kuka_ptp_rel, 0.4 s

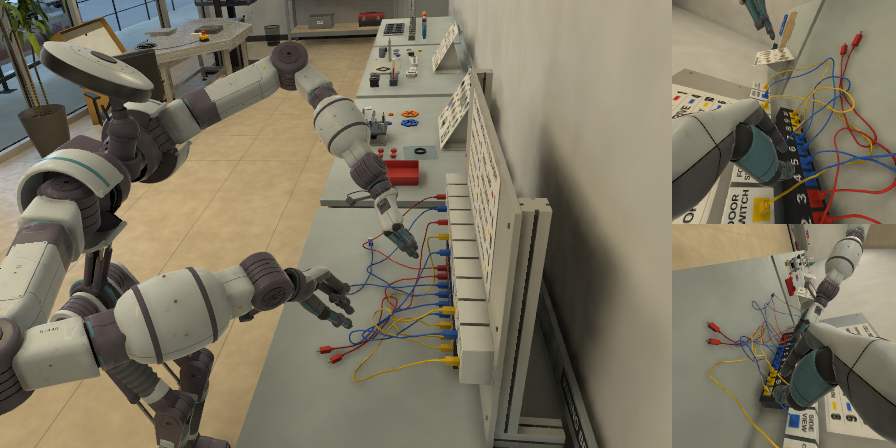R joints 101 77 -81 117 103 -36 -72, 688 -293 1078, 64 4 -77, 1 100 6, 9, tips 21 37 153, 23 79 155, 9 54 93. L joints 135 35 -135 100 51 -1 10, 826 63 1018, 60 -6 -79, -8 99 -13, 9, tips 21 -37 154, 23 -79 155, 9 -54 93. Torso joints 484. Base. Camera 837 -1181 1830, -15 85 -50, 99 14 -6

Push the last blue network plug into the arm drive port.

R: GRIP(9.3)
L: PTP_REL {A1 -7.40, A2 10.92, A3 15.76, A4 11.00, A5 -9.63, A6 -23.33, A7 7.15}
L: GRIP(9.0)
